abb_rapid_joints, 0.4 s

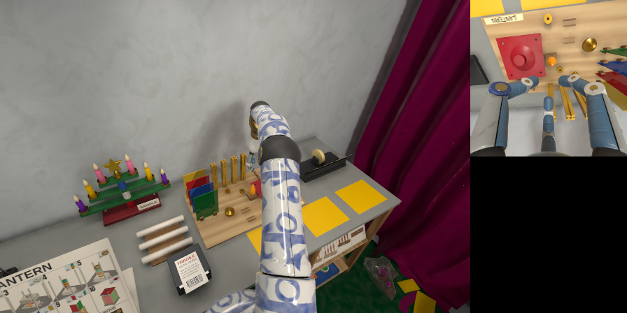R joints 31 61 10 48 -9 73 -78, 618 -287 204, -1 0 -100, 58 81 0, 38, tips 0 -27 146, 23 14 147, -24 14 147. Torso joints 581. Base. Camera 16 113 858, 68 -34 -65, -45 -89 0
MoveAbsJ [31.0,60.6,9.5,47.6,-8.6,72.9,-78.2], vmax, fine, tool0;
g_MoveTo 38.2;
Set_thumb [0.0,-26.8,146.3];
Set_index [23.4,13.6,146.6];
Set_middle [-24.0,13.6,146.6];
Set_torso [581.4];
Set_base [0.0,0.0,0.0];

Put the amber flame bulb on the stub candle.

MoveAbsJ [30.9,61.5,9.4,49.3,-8.8,70.2,-77.9], vmax, fine, tool0;
g_MoveTo 38.1;
Set_thumb [0.0,-27.0,146.8];
Set_index [23.3,13.6,146.6];
Set_middle [-23.6,13.6,146.6];
